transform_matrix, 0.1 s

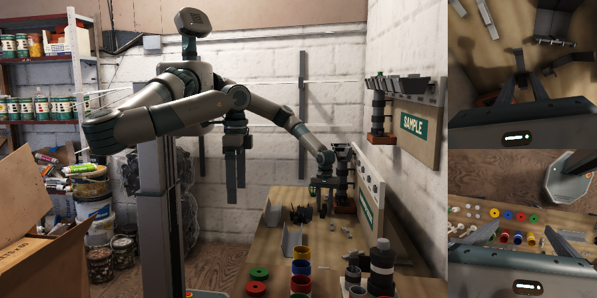R 339 -511 342, 0 0 -100, 0 100 0, 128. L 617 251 21, 0 0 -100, -98 20 0, 40. Base. Camera 522 -1449 640, -22 96 -18, 98 22 -3
right matrix: -1.000 0.000 -0.002 0.339 0.000 1.000 0.002 -0.511 0.002 0.002 -1.000 0.342; gripper: 0.128
left matrix: -0.199 -0.980 -0.001 0.617 -0.980 0.199 -0.004 0.251 0.004 0.000 -1.000 0.021; gripper: 0.040
base: 0.000 0.000 0.000

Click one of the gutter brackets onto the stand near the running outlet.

right matrix: -1.000 0.000 -0.001 0.339 0.000 1.000 0.000 -0.511 0.001 0.000 -1.000 0.342
left matrix: -0.199 -0.980 0.006 0.617 -0.980 0.199 -0.001 0.251 0.000 -0.006 -1.000 0.021; gripper: 0.013
